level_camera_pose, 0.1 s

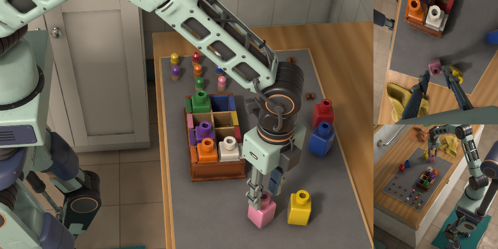R 149 931 634, 0 100 -1, 77 0 63, 41. Base. Camera 1037, 0 76 65, 100 0 0
R537733409500600499577500563041 B500500500

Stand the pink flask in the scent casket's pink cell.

R537736409500600499577500564041
